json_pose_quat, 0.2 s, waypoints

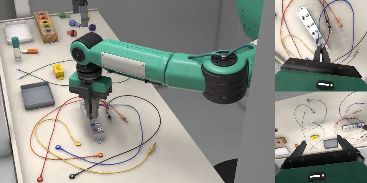R 664 -251 1102, 0 0 -100, 0 100 0, 110. L 710 46 924, 0 0 -100, -77 64 0, 8. Camera 923 1033 1634, -28 -80 -54, -94 34 0
{"right": {"position": [0.664, -0.251, 1.102], "rotation": [0.001, 0.000, -1.000, 0.000], "gripper": 0.110}, "left": {"position": [0.710, 0.046, 0.924], "rotation": [0.002, -0.423, 0.906, 0.001], "gripper": 0.008}}

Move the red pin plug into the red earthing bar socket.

{"right": {"position": [0.663, -0.252, 1.102]}, "left": {"position": [0.709, 0.046, 0.931], "rotation": [0.002, -0.417, 0.909, 0.001], "gripper": 0.000}}
